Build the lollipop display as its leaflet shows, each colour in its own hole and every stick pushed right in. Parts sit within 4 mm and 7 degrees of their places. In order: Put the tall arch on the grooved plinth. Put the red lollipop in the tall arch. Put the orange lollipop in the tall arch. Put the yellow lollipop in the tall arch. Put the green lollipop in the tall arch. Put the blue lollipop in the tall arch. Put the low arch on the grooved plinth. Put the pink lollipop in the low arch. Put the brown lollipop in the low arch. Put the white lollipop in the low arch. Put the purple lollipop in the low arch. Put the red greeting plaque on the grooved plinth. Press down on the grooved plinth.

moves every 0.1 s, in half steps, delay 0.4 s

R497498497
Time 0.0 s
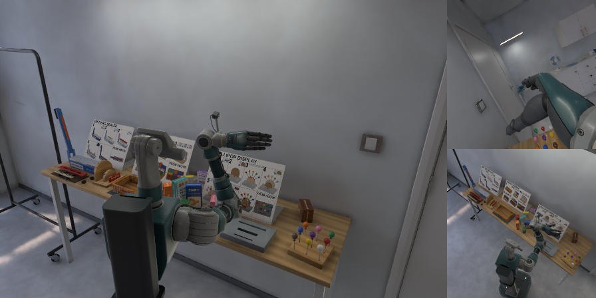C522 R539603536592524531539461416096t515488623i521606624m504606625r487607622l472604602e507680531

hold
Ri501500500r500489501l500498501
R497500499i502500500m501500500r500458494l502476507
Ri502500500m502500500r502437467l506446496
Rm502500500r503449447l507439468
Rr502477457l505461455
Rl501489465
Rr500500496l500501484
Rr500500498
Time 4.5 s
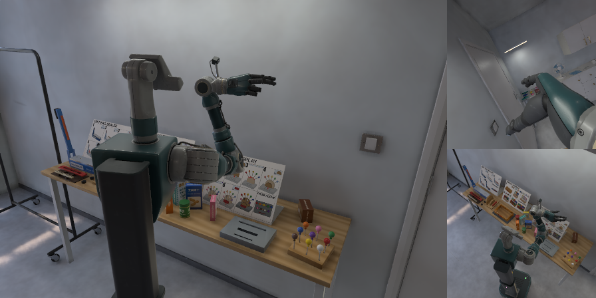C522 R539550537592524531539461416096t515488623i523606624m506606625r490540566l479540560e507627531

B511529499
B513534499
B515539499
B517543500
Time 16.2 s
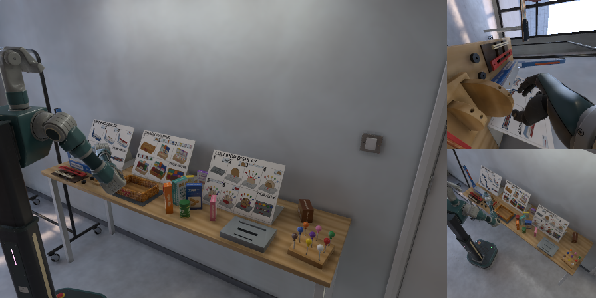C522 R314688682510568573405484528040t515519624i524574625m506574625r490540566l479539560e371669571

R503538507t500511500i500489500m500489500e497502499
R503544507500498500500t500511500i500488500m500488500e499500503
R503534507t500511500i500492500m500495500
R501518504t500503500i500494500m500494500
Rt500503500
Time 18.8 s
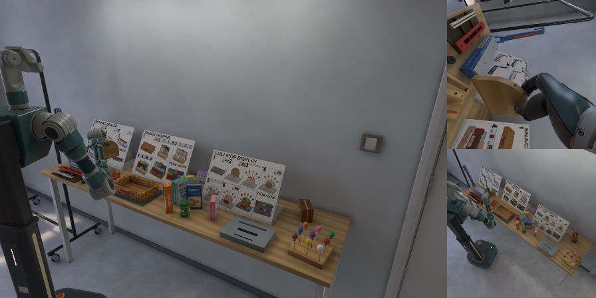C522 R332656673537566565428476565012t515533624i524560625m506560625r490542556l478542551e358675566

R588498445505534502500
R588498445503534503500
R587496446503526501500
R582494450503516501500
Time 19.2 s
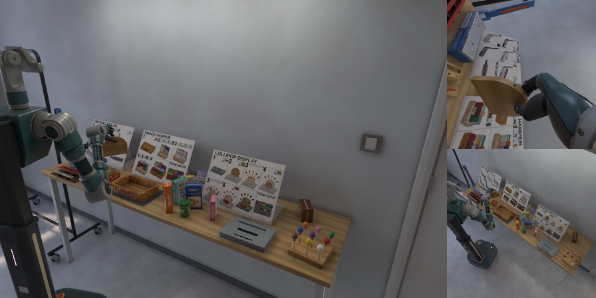C522 R352650661551566555450471582012t515533624i524560625m506560625r490542556l478542551e357677557

R564492459
R541492472
R518496487
R502498495
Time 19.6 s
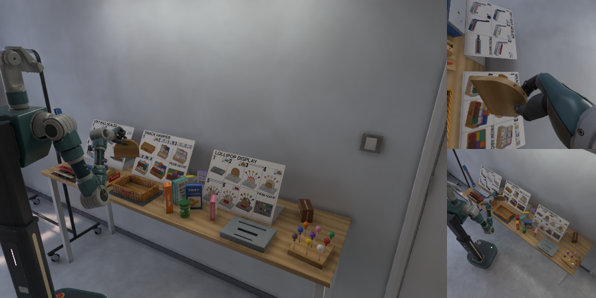C522 R369650651559566547466468588012t515533624i524560625m506560625r490542556l478542551e360676544

R497498499
hold
hold
hold
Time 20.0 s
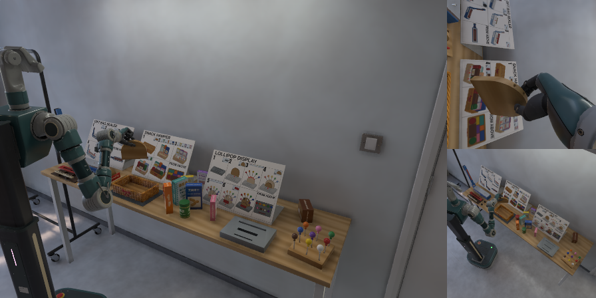C522 R378649646560566546467467589012t515533624i524560625m506560625r490542556l478542551e364674539

hold
R499500496
hold
hold
hold
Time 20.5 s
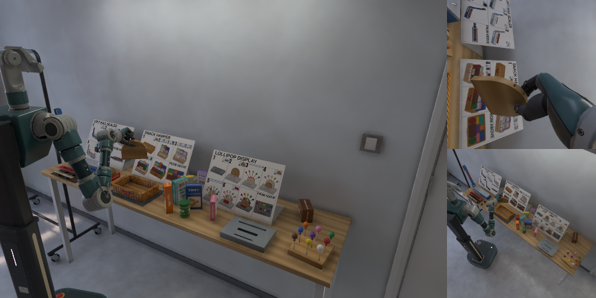C522 R378649646560566546468468589012t515533624i524560625m506560625r490542556l478542551e364674540

B499499500
B498495500
B496490500
B494484501
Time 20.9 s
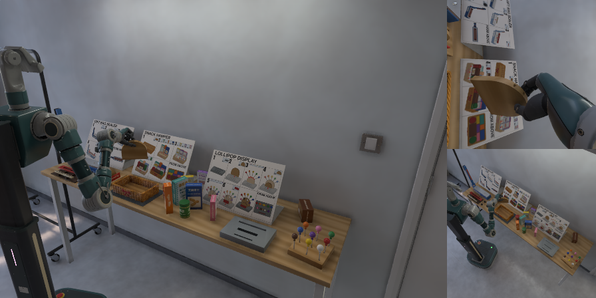C522 R378649646560566546468468589012t515533624i524560625m506560625r490542556l478542551e364674539

B491478501
B489473501
B487469500
B486465501
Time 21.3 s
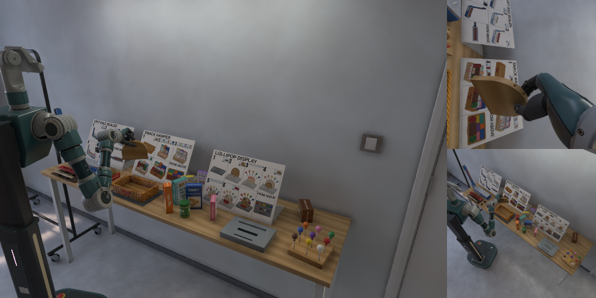C522 R381649644560566546467468589012t515533624i524560625m506560625r490542556l478542551e368674537

B484461501
B483458501
R497498499 B481454501
B480451502
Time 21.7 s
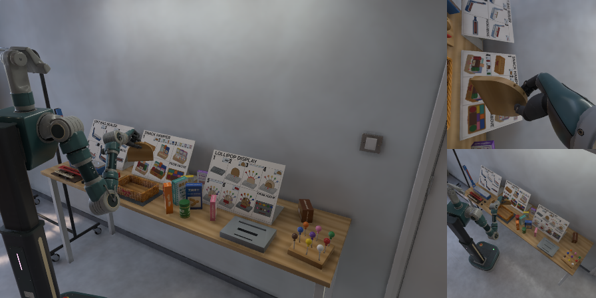C522 R391649637560566546467468589012t515533624i524560625m506560625r490542556l478542551e379674529

B479449502
B479448501
B478446501
B478445502
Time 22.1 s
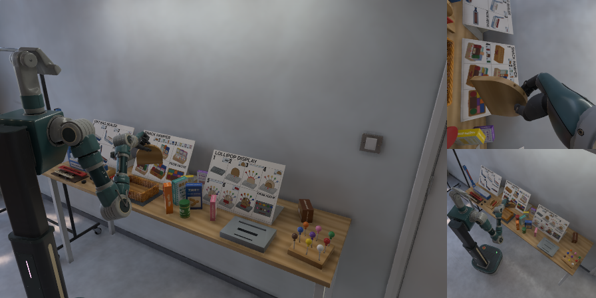C522 R410649624560566546467468589012t515533624i524560625m506560625r490542556l478542551e397674517

B477445502
B477445501
B478446501
B479447502
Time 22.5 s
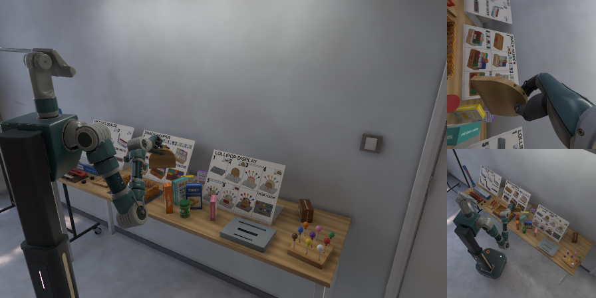C522 R428649612559566547467468588012t515533624i524560625m506560625r490542556l478542551e418674504

B479449502
B480452501
B481455501
B483458501
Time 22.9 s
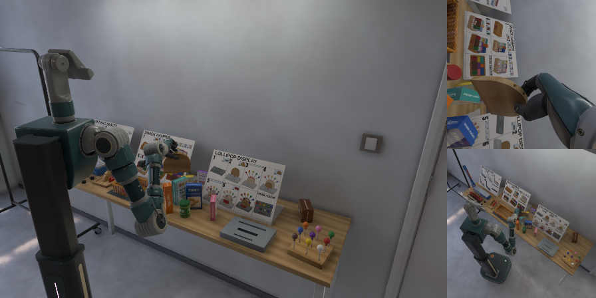C522 R451649597559566547466467588012t515533624i524560625m506560625r490542556l478542551e439674490

B484462501
B486466501
B488470501
B490474501
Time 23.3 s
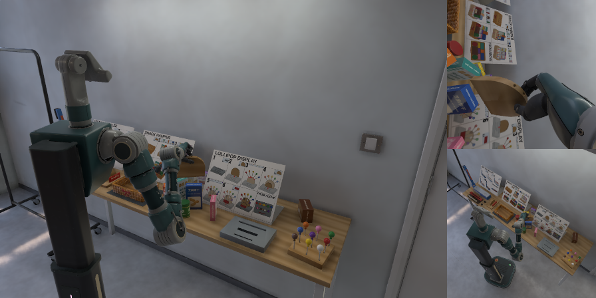C522 R469649585559566547466468588012t515533624i524560625m506560625r490542556l478542551e457674479

B492480501
B494485501
B496490500
hold
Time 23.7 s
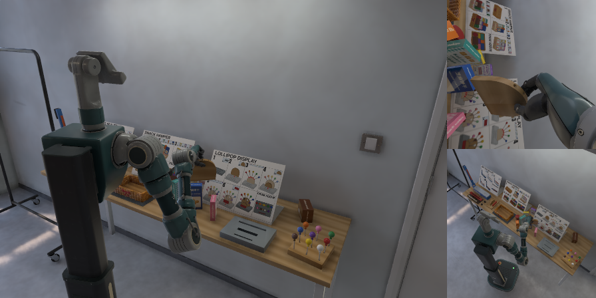C522 R481649578559566547465467588012t515533624i524560625m506560625r490542556l478542551e470674471

hold
hold
hold
hold
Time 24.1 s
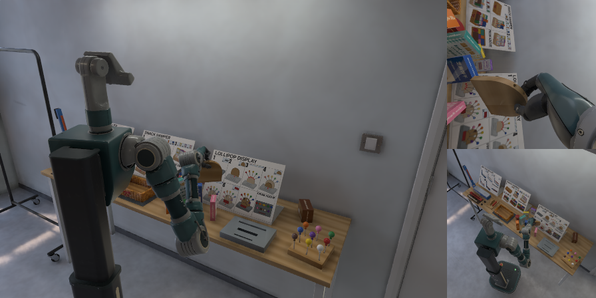C522 R485649575559566547465467588012t515533624i524560625m506560625r490542556l478542551e474674468

R517510487501508502500
R534522477503516501500
R551532466503526503500
R562538460504532505500
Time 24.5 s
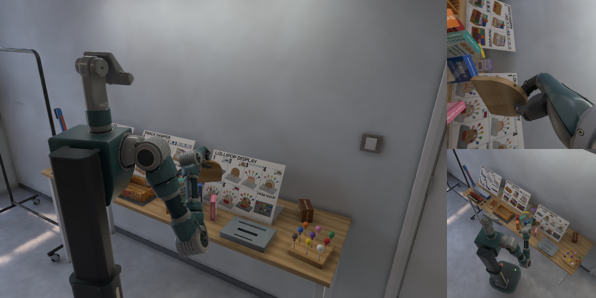C522 R485649575559566547465468588012t515533624i524560625m506560625r490542556l478542551e474674468

R570544459504532505500
R572544458503532503500
R575546455503532503500
R574548453503532503500e476496471
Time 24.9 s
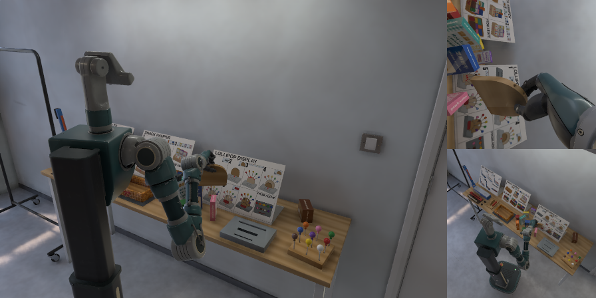C522 R494654570564566539479466592012t515533624i524560625m506560625r490542556l478542551e466675460

R577548454503534503500e487496477
R579548455504536505500e495496487
R577548454504536505500e503496490
R574546457503534503500e503498497
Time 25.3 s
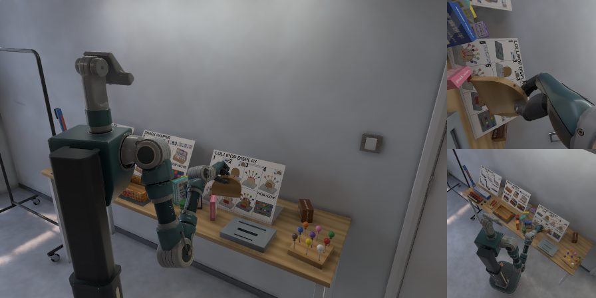C522 R511665560569568525502463593012t515533624i524560625m506560625r490542556l478542551e458675453

R559544465503528503500e498502505
R542542476503522503500e503500503
R524538485501512502500e504498499
R512532491500504500500e499500498
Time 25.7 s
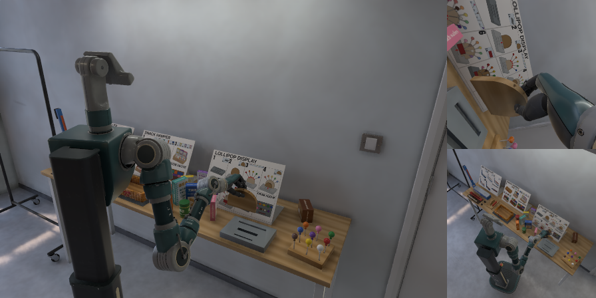C522 R528676549571570509528461588012t515533624i524560625m506560625r490542556l478542551e458674451

R502518495e497500499
hold
R497498499
hold
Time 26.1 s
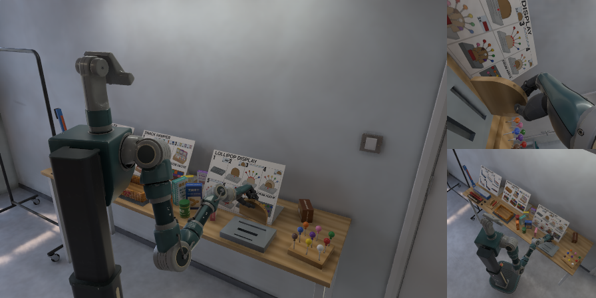C522 R538686544570571500540460583012t515533624i524560625m506560625r490542556l478542551e458674451

R498500501
R494504502496502501500
R491508505493504505500
R493508505
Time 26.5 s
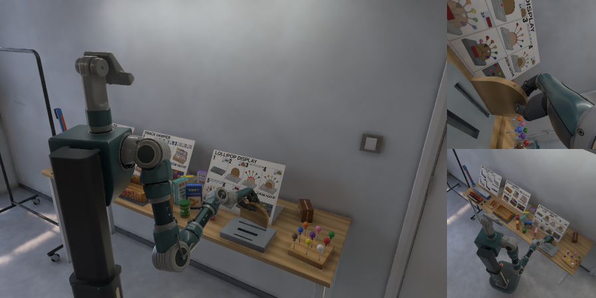C522 R538687544570571500540460583012t515533624i524560625m506560625r490542556l478542551e457674451

R496506500498502501500
R495504493e504496492
R495500491e513492484
R498500494497498503500
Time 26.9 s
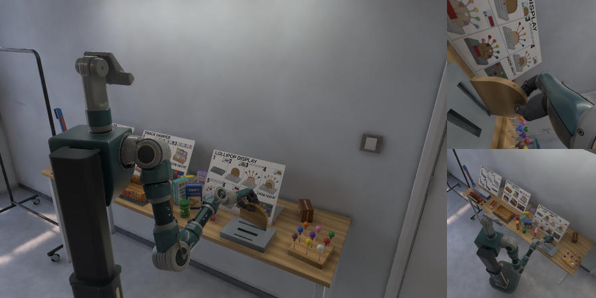C522 R537688544569572497542463583012t515533624i524560625m506560625r490542556l478542551e457675453

R503500501489498506500
R511500513481496511500
R515502522478492515500
R513504523478492510500
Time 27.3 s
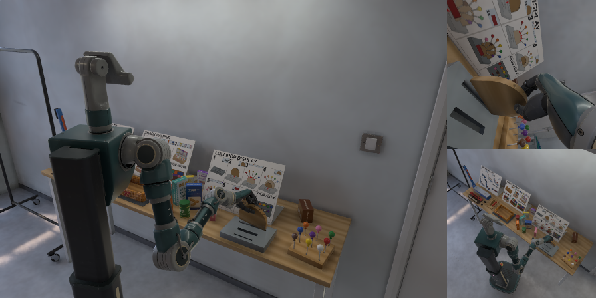C522 R536689543568573496543465583011t515533624i524560625m506560625r490542556l478542551e459674451

R506504517481496501500
R494506513486498492500
R485510510488498485500
R480514510490500485500
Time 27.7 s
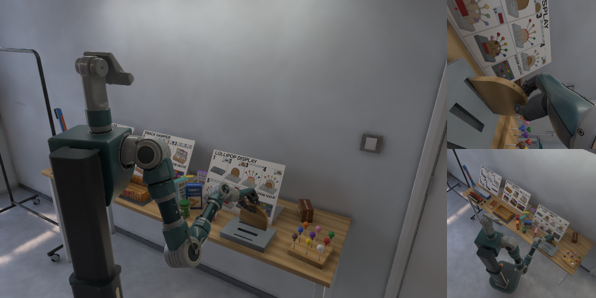C522 R539690546563577489541479589011t515533624i524560625m506560625r490542556l478542551e472672455

R482514509493500486500
R489512504
R496508500500500500500
R497506499
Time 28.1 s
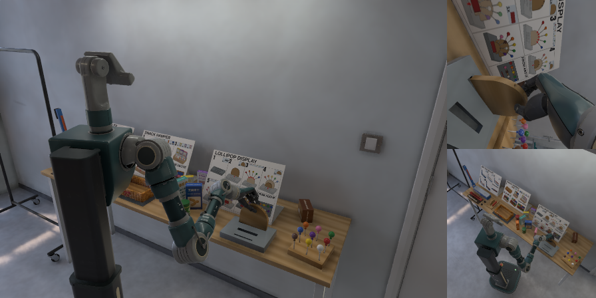C522 R538692549568571481539487591012t515533624i524560625m506560625r490542556l478542551e471673459

R497504499
hold
hold
Rt501506498i499496499m500497499r500501500
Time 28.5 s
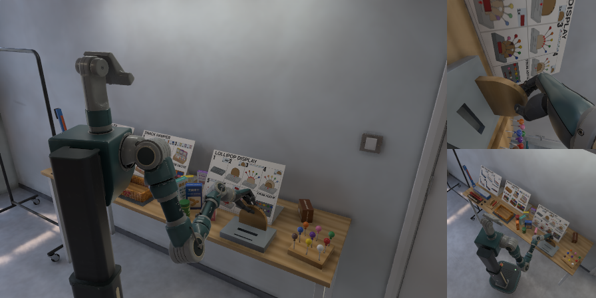C522 R537694550571568480539487591011t514533624i524560625m506560625r490542556l478542551e469674460

R497502499t500499500i500499500m500499500r500500499
Ri500501500m500501500r500499500
Rt500499500i500502500m500502500r500499500
Rt500499500i500503500m500503500
R497498499t500498500i500503500m500503500
Rt501493500i500507500m500507500r500499502l500499503
Rr500499506
Rt501496500r500499505l501498506
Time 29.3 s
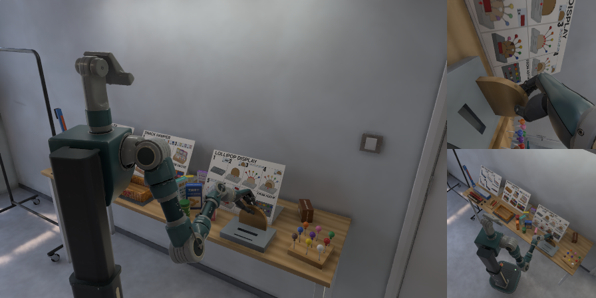C522 R537695550570568480539487591015t514531624i524561626m506562626r490541556l478542551e469674460

R498496501i500502500l500499503
Rr499501504l500500503
Rl500500502
Rm501500500r500501503
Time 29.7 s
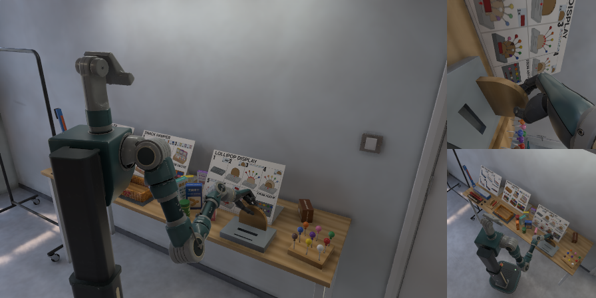C522 R536695550570568480539487591028t514525624i524568626m506568626r491540560l478541554e469674460

Rr500500502
R494488500t500495500i500505500m500506500l501500501
R490466502t500491500i500509500m500510500r500499501
R502456495500498500500m500508500l500499501
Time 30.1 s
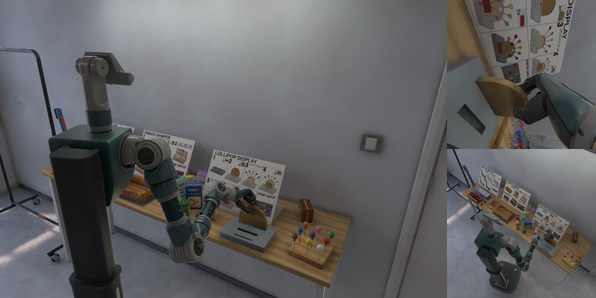C522 R536694550570568480539487591029t515524624i524569626m506569626r490541564l478540558e470674460

R529460476497496503500l500499501
R557474457493496505500
R573490445492494507500
R580500440492494507500
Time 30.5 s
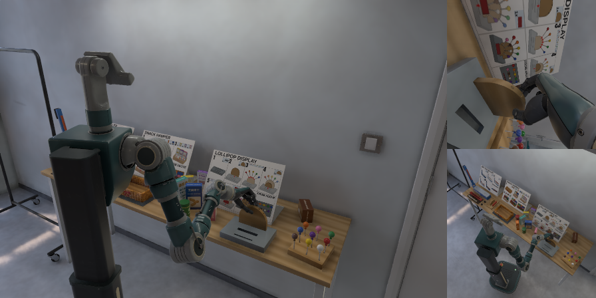C522 R536690550570568480538487591042t515519624i524576626m506576626r490540566l479540559e471673460

R584502439492494507500
R584502439491494505500
R584502439493494505500
R582502439494494507500
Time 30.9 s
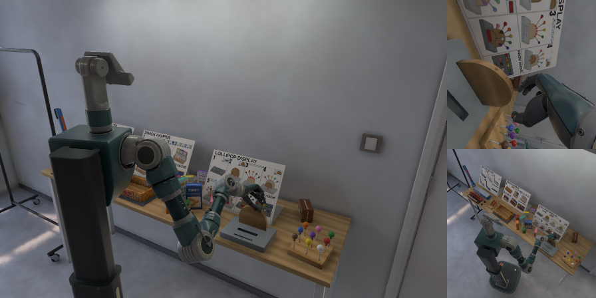C522 R549686541568570479535493593047t515516624i524578626m506578626r490540566l478539560e482665451

R581502437492494507500
R584500439491494505500
R584500439491494505500
R582502439492494507500
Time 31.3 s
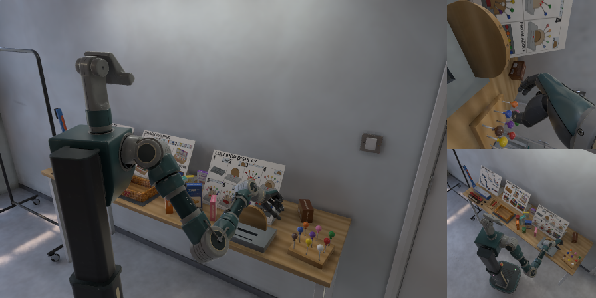C522 R567687528566572478531501595047t515516624i524578626m506578626r490540566l478539560e492654442

R578504441492494507500
R570506448493494505500
R557512459494496502500
R541516472496498501500
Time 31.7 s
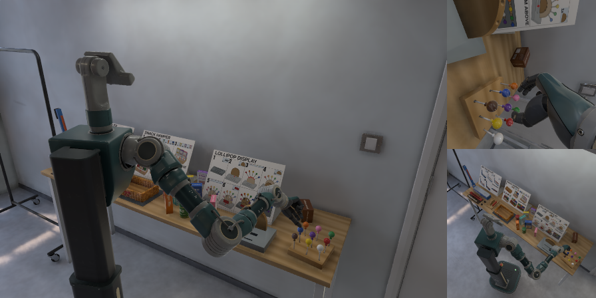C522 R586687515563574477526508596047t515516624i524578626m506578626r490540566l478539560e502641438

R527522481
R515518490
R503508497
hold
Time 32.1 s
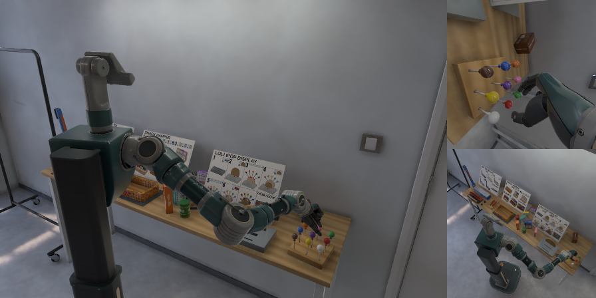C522 R601690504561576476521514597047t515516624i524578626m506578626r490540566l478539560e508632440

hold
hold
hold
hold
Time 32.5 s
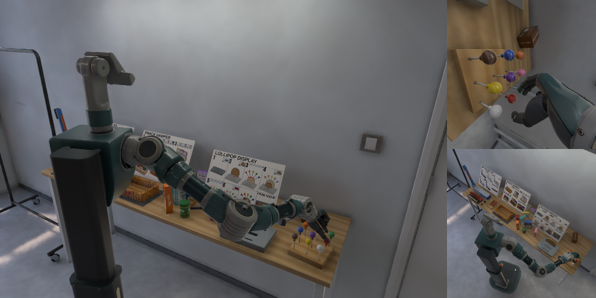C522 R604693503561576476521514597047t515516624i524578626m506578626r490540566l478539560e509632441

R496500501
hold
R496500501
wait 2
R501512504500498500500t500504500i500497500m500497500
R506528504t500510500i500491500m500491500
R508530504500498500500t500513500i500488500m500487500
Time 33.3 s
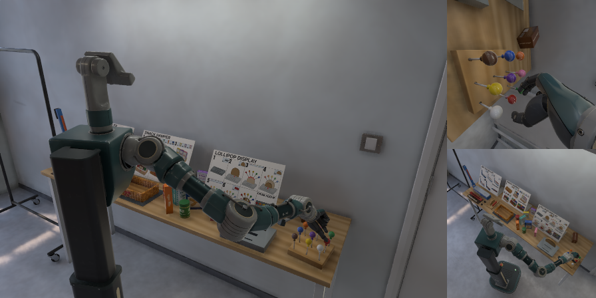C522 R603693503561576476521514597047t515516624i524578626m506578626r490540566l478539560e509632441

R506524500t500511500i500487500m500487500
R501512497t500509500i500494499m500494499
Rt500502500i500494499m500495499
Rt501501499i500498499m500497499
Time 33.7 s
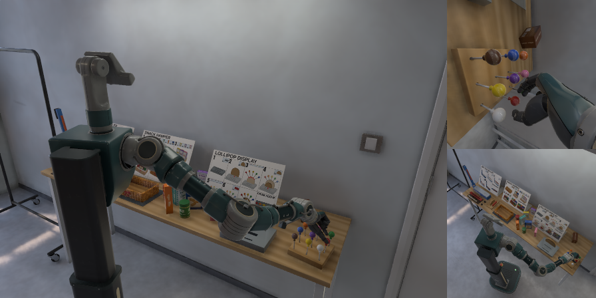C522 R605698504561576476520514597031t515524624i524570626m506570626r490540566l478539560e510633444

Rt502508497i499495499m500494498r500501498l501500498
Rt502516495i499494498m499493497r500500497
Ri499494498m499493497r500500497l501500497
Rt501513497r500500497
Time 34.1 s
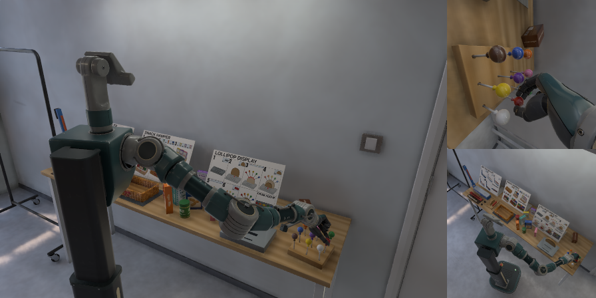C522 R606700504561576477520514597020t514528625i524563625m507563625r490540566l478539560e510633445

Rt501510498i499495499m500494498r500500497l501500497
R496494501r500500497
R497474499r500500497l500500498
R497448499498498501500r500500497l500500498
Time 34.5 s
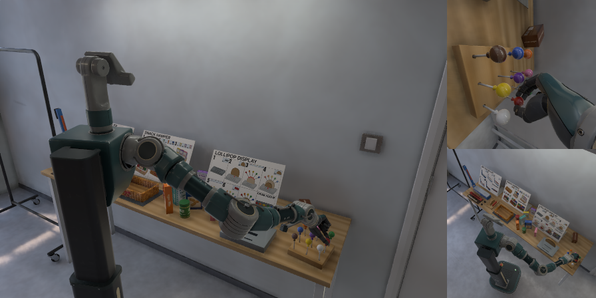C522 R606700504561576477520514597017t515530624i524562625m506562625r490540562l479539556e510633445

R488430502494488500500
R478420508489478498500t500510497m500495498r500501498l500501498
R467420515484470497500t500511497
R463424520482468498500t500513496i499494498m500494498e500486487
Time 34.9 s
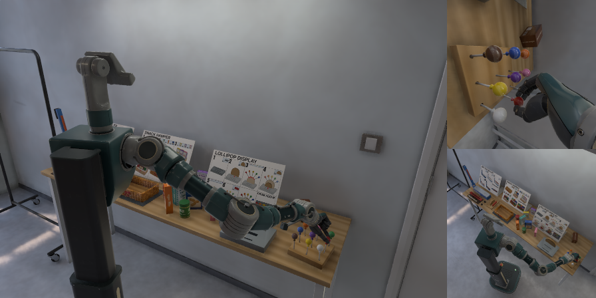C522 R606695503561576476519515597017t515530624i523562625m506562625r490540559l479539554e511631443

R453438528482468498500t501515495i499493498m500493497r499501499l500501499e492512496
R444452534482468498500m500492497e494514500
R442466534482466498500r500501499l500501499e498504501
R444478532482466498500r500502499e500508506
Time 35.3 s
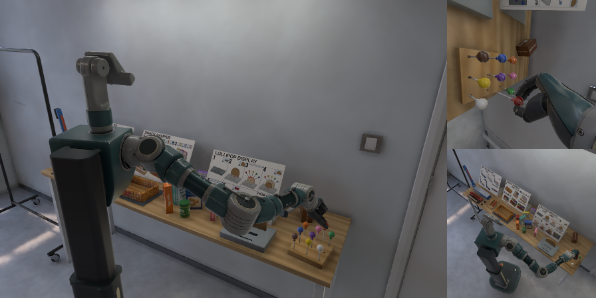C522 R600678507566573482500525597017t515530624i523562625m506562625r490541557l479540552e511624438

R441488535482466498500e503504507
R436492539480466499500t500512496i499494498m499493497l500501500
R430496541480466499500t500510497i499495498m499494498
R426498543483468500500e509496512
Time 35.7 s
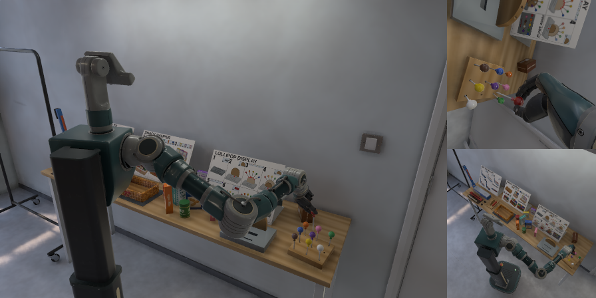C522 R589670514571569489477538590017t515530624i524562625m507562625r490542556l478541551e509627437

R425498545483468500500m500495498e509504518
R426498547482466498500
R425500545482466498500i500495499
R425500545482466498500t500511497
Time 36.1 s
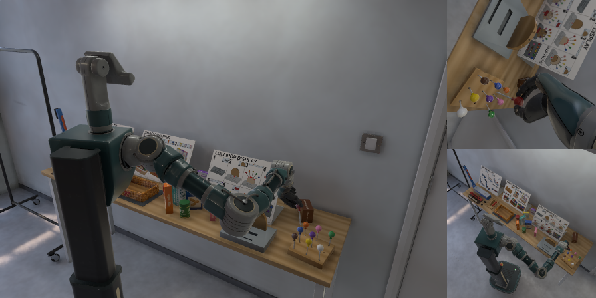C522 R574669523573568498456550575017t515530624i523562625m506562625r490543556l478542551e510625438

R425500545482466498500i499495499
R425498545483466500500t500512497m500494498
R424498543483466500500t501513496i499494498m500493497
R424498543482466498500t501515496i499493498m500492497
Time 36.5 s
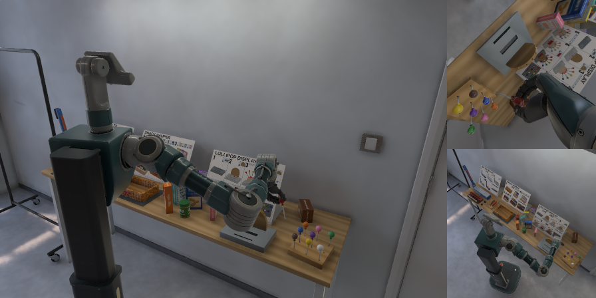C522 R558669533574567508440560554017t515530624i524562625m506562625r490543556l478542551e514622442

R427498545482466498500
R427498545482466498500t501516496i499492498m500491497
R429498544482466498500
R432498541483466500500
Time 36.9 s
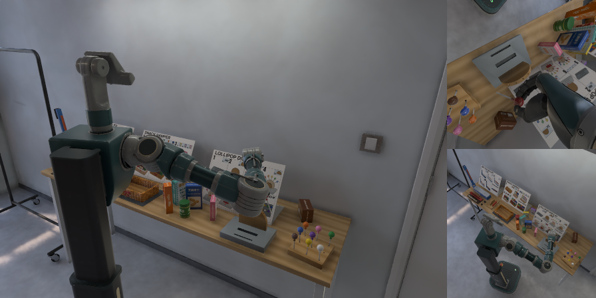C522 R542669543572568518431566528017t515530624i524562625m506562625r490543556l478542551e521613451

R437500537481466501500e515422584
R440502533482466498500t501515496i498493498m499492497e502426591
R441506535485470499500e494428596
R443506536487474499500t501513496i499494498m499493497e485436597
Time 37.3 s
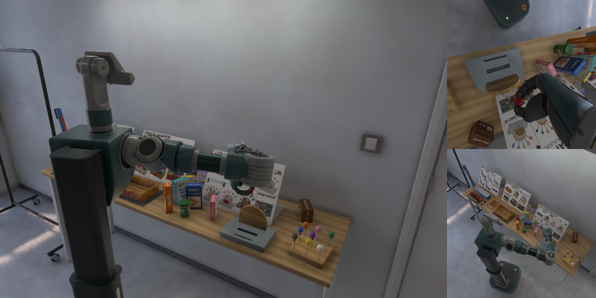C522 R525669554566570527428569497017t514530624i524561625m507562626r490543556l478542551e527597468

R444520532487474499500t501512496e476444601
R452532526487474499500e472458596
R477536513491482499500e479478563
R499532498t501515495i498493498m500493497e490492530
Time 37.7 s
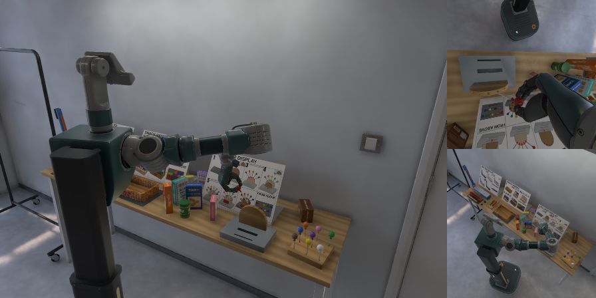C522 R513672563561573532432568473017t514530624i524561625m506562626r490543556l478542551e525581489

R507518491501498502500t501517495m500492497e496496508
hold
hold
hold
